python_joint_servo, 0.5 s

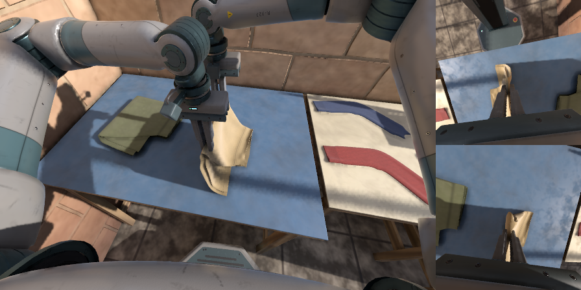R joints 111 4 -108 85 -69 82 81, 593 45 175, -1 -10 -99, -11 -99 10, 9. L joints 95 30 -81 132 100 -90 96, 416 66 176, -1 -10 -99, 11 99 -10, 10. Torso joints 645. Base. Head 6 53. Camera 130 8 562, 60 6 -80, 10 -100 0
right.servo_j([1.931, 0.077, -1.885, 1.488, -1.197, 1.433, 1.422])
right.gripper.move(0.009)
left.servo_j([1.650, 0.521, -1.413, 2.297, 1.742, -1.571, 1.678])
left.gripper.move(0.010)
torso.move(0.645)
base.move(0.000, 0.000, 0.000)
head.move(0.099, 0.918)

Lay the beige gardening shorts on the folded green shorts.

right.servo_j([1.969, 0.070, -1.817, 1.407, -1.144, 1.450, 1.396])
right.gripper.move(0.005)
left.servo_j([1.767, 0.534, -1.391, 2.238, 1.874, -1.677, 1.601])
left.gripper.move(0.005)
